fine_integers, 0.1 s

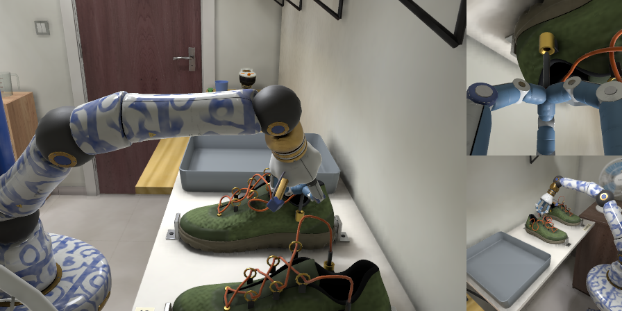R 668 73 1215, 23 58 -78, -67 68 31, 0, tips 0 -6 134, 8 5 133, -3 5 134. Base. Camera 642 -643 1567, -15 92 -37, 99 17 1
66774,7332,121522,-8710,24690,6894,0,0,-570,13359,846,535,13276,-342,454,13431,0,0,0

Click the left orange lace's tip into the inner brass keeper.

66722,7326,121304,-8713,24691,6886,0,0,-164,13141,528,326,13053,159,-52,13009,-8,10,1
